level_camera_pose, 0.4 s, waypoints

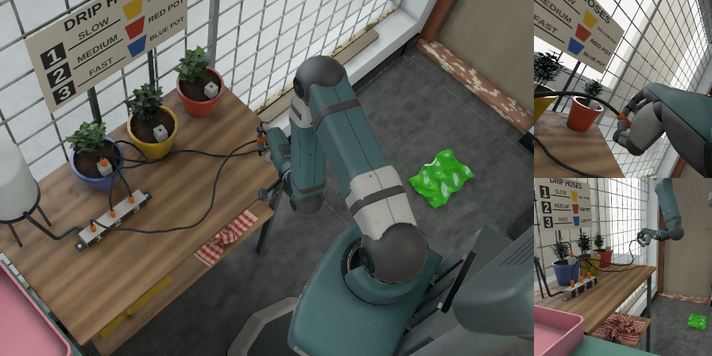R 140 1326 803, -41 71 57, -7 -65 76, 0, tips 16 36 105, 19 57 108, 5 40 64. Camera 1487, 11 88 46, 99 -12 0
R535831451459571557493435576000t500500500i500500500m500500500

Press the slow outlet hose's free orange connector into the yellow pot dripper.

R512824454431559542511451587000t505521487i504480486
